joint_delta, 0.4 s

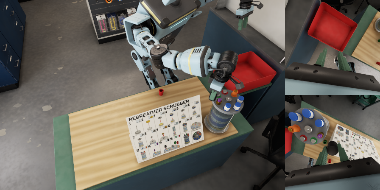R joints 127 28 -79 48 86 -108 8, 651 -302 364, -1 0 -100, 23 -97 0, 32. L joints 143 65 -92 119 99 -93 47, 456 304 374, 25 -4 -97, -14 -99 0, 36. Torso joints 402. Base. Camera 856 -915 1084, -49 40 -78, 68 74 -5

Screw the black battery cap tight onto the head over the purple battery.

R500502501503501501501490 L500499500500500499501500 B500501546
